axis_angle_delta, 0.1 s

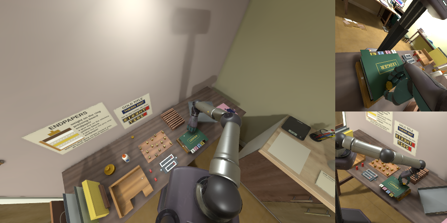R 547 61 87, 0 1 -100, -100 3 0, 32, tips 15 23 125, 21 70 125, 3 70 126, -13 70 122, -28 72 109. Base. Camera 17 171 974, 60 14 -79, 22 -97 0

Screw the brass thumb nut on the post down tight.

position: 0.1 0.0 0.0; rotation: -0.02 0.01 1.00 31.4; gripper: 3.2; thumb: 0.0 0.0 0.0; index: 0.0 0.0 0.0; middle: 0.0 0.0 0.0; ring: 0.0 0.0 0.0; little: 0.0 0.0 0.0
